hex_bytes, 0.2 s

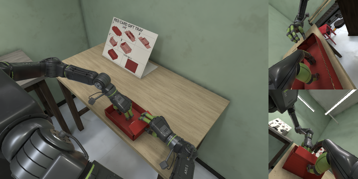R 45 644 443, -57 55 61, -37 -84 41, 48, tips 15 15 124, 23 78 125, 6 78 125, -10 41 63, -21 40 57. L -55 700 535, 10 99 12, -81 2 59, 36, tips 15 -21 125, 23 -72 126, 6 -72 125, -10 -40 66, -21 -39 59. Base. Camera 1538, 0 69 72, 100 0 0

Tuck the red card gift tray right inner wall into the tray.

7FA7E180A8357FB7F898280081C8018007E08008007E080080080080080080080080080080080080080084F800800800800800800800800800800800800800800800800800800
